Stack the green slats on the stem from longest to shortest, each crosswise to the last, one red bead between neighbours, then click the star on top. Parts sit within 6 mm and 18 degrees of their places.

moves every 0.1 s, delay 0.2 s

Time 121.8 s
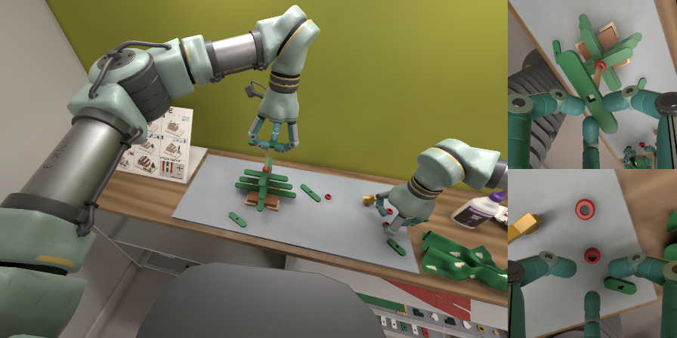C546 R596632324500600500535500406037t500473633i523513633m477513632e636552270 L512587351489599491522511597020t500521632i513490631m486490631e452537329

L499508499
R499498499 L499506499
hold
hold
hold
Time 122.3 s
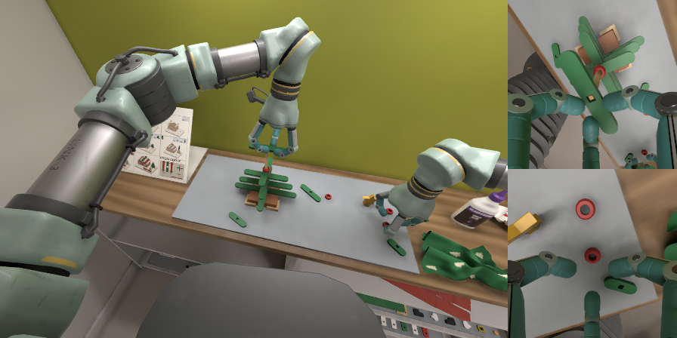C546 R596632324500600500535500406037t500473633i523513633m477513632e636552270 L512590352488599491522511597020t500521632i513490631m486490631e454539330

hold
R499506499 L499502499
R499513499 L499508499
R499518499 L499519499
R499518499 L499528499
R499514499 L498535499
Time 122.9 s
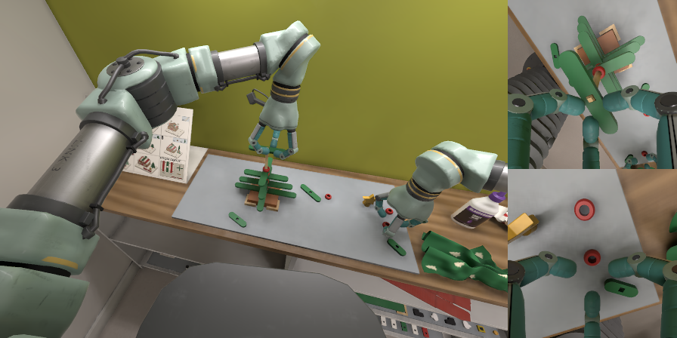C546 R596634324500600500535500406037t500473633i523513633m477513632e636553270 L512592352488599491522511597020t500521632i513490631m486490631e454540330

R499509499 L498537499
R499504499 L498532499
R499501499 L499523498
L499513498
hold
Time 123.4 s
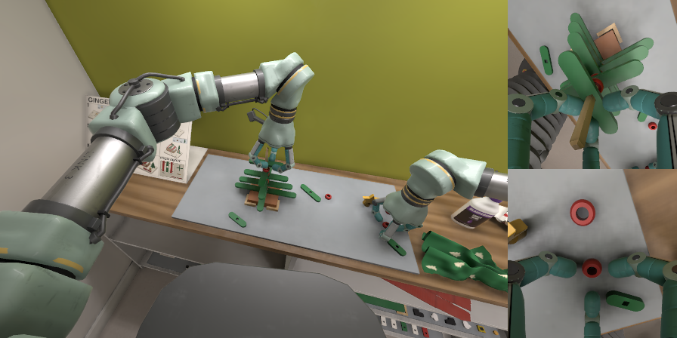C546 R596639324500600500535500406037t500473633i523513633m477513632e636556271 L512605352488599491522511597020t500521632i513490631m486490631e453549331

hold
hold
hold
R499499499t500505500i496498500m504498500 L499499499t500496498i498503498m502503498
R499500499t500512500i490494500m510494500 L499500499t500499499i499501499m501501499
Rt500502499i497498499m503499499 Lt500501500i501500500m499500500
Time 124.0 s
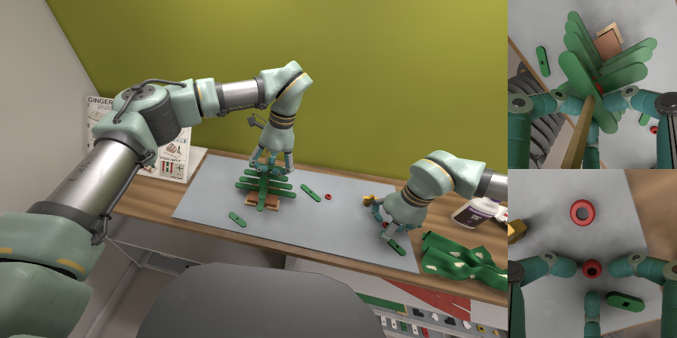C546 R596640324500600500535500406037t500473633i523513633m477513632e636556271 L512608351488599491522511597020t500521632i513490631m486490631e453551331

R499500499t500500499i498499500m502499500 L500499499t500502500i502499500m498499500
Ri499499500m501500500 L504494498t500503500i504498500m497498500e509501500
Rt500501500i496498499m504498499 L508488495t500504500i505497500m496498500
Ri496498498 L512482486500501500500t500507500i509496501m491496501
Rt500505501i496498500m503498501 L512479474500503500500t500505500i508497501m492497501
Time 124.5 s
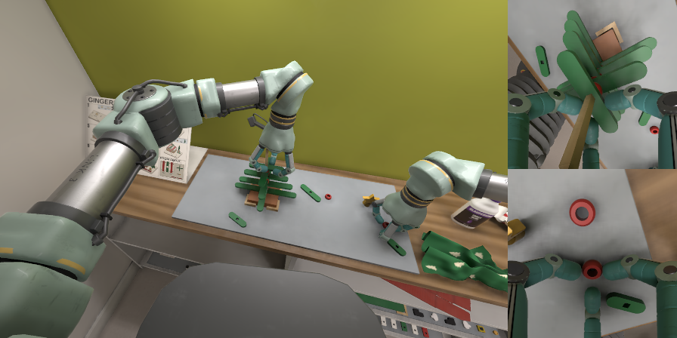C546 R596641324500600500535500406025t500478632i517510633m483510632e636557271 L512608351488599491522511597025t500523632i515489631m484488631e453552331

Rt500501500i500499500m500500501 L498486458501508499500i506498501
R499498499t500501499i498498499m501499499 L480495446502513497500
R499494499500499500500 L455505446502520496500m498500500
R498487499500497500500t500503499i496497498m502498499 L437510455502526494500
R499476500500489500500 L424511472501530494500e417514492
